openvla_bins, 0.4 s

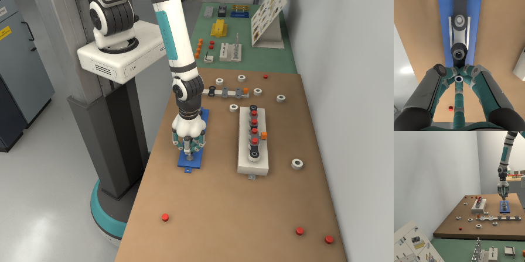R -25 56 958, 0 72 69, 48 61 -64, 11, tips 0 -14 146, 12 -4 146, 8 10 146, -9 11 146, -14 -5 146. Base. Camera 1620, 0 -72 -69

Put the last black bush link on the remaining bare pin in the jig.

128 133 134 128 128 128 0 128 128 128 128 128 128 128 128 128 128 128 128 128 128 128 128 128 128
